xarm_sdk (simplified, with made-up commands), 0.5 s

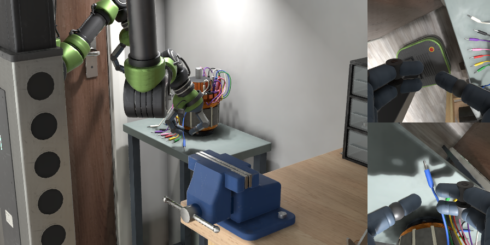R 414 74 46, 8 22 -97, -69 71 10, 16, tips 0 -17 130, 12 16 130, -12 16 131. L 334 273 209, -18 8 -98, 86 -47 -19, 13, tips 0 16 130, 12 -14 131, -12 -14 131. Base. Camera -619 -1354 672, 55 77 -32, 81 -59 -1
right.set_servo_cartesian([413.7, 74.2, 45.7, 174.2, 12.2, -137.1])
right.set_gripper_position(109)
right.move_thumb(0.0, -17.2, 129.6)
right.move_index(11.5, 16.2, 130.5)
right.move_middle(-11.5, 15.9, 130.8)
left.set_servo_cartesian([334.1, 272.7, 208.9, -168.9, 0.8, 61.7])
left.set_gripper_position(90)
left.move_thumb(0.0, 16.0, 129.7)
left.move_index(11.5, -14.4, 130.8)
left.move_middle(-11.5, -14.4, 130.8)
base.move(0.0, 0.0, 0.0)

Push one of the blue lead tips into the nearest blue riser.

right.set_servo_cartesian([402.6, 64.6, 39.8, 174.8, 34.6, -130.7])
right.set_gripper_position(110)
right.move_thumb(0.0, -16.5, 130.1)
right.move_index(11.5, 15.5, 131.1)
right.move_middle(-11.5, 16.0, 130.7)
left.set_servo_cartesian([334.3, 272.4, 208.9, -168.9, 0.8, 61.7])
left.move_thumb(0.0, 16.2, 130.0)
left.move_index(11.5, -14.5, 130.7)
left.move_middle(-11.5, -14.5, 130.7)
base.move(-0.1, -0.1, 0.0)
